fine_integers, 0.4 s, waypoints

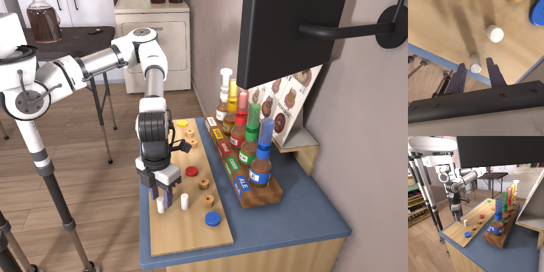R 581 -124 54, 1 -1 -100, 77 -63 1, 39. Base. Camera 674 -652 606, 3 83 -56, 100 -3 1
58073,-12365,5368,28330,13385,69,3938,0,0,0

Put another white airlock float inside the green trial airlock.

58078,-12342,5421,28441,13438,82,1738,38,10,0
